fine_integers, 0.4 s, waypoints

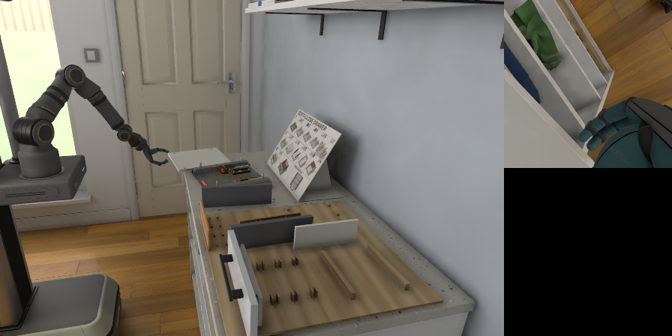R 516 252 39, 98 17 -14, -14 -2 -99, 34, tips 13 16 105, 18 62 105, 4 62 105. Base. Camera 513 -1393 627, 23 90 -37, 97 -24 2
51563,25199,3870,-13944,11737,-10230,3372,1290,1598,10473,1783,6226,10534,390,6234,10522,0,0,0

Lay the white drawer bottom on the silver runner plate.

56172,25480,1470,-13933,11751,-10219,3361,1251,1641,10420,1794,6174,10501,387,6216,10490,-76,38,0
